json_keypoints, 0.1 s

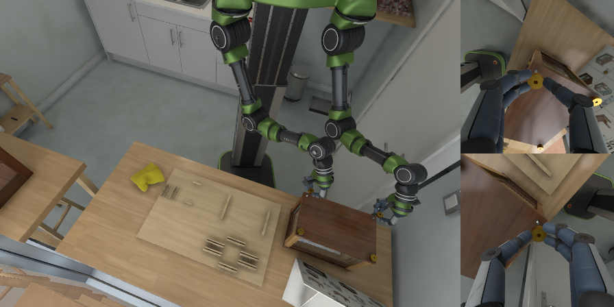R 548 147 1110, 0 0 -100, -93 -37 0, 16, tips 0 -16 145, 12 17 146, -12 17 146. L 655 420 1105, 0 0 -100, 100 3 0, 17, tips 0 17 145, 12 -17 146, -12 -17 146. Base. Camera 973 -274 2038, -55 7 -83, 3 100 6
{"right": {"points": [547.6, 146.9, 1229.6, 564.9, 153.8, 1109.7, 531.2, 140.4, 1109.5], "thumb": [0.0, -16.4, 144.5], "index": [11.5, 17.0, 145.8], "middle": [-11.5, 16.9, 146.3]}, "left": {"points": [654.9, 420.6, 1225.5, 673.3, 420.7, 1105.4, 636.5, 419.7, 1105.5], "thumb": [0.0, 16.9, 145.1], "index": [11.5, -17.0, 146.1], "middle": [-11.5, -17.1, 145.8]}, "base": [0.0, 0.0, 0.000]}

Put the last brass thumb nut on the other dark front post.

{"right": {"points": [547.0, 146.5, 1227.3, 557.7, 150.9, 1107.4, 537.6, 142.9, 1107.2], "thumb": [0.0, -9.4, 142.5], "index": [11.5, 11.0, 143.8], "middle": [-11.5, 9.9, 144.3]}, "left": {"points": [654.6, 420.9, 1225.7, 665.7, 420.7, 1105.7, 643.5, 420.1, 1105.7], "thumb": [0.0, 8.9, 142.2], "index": [11.5, -10.6, 144.1], "middle": [-11.5, -9.3, 142.9]}}
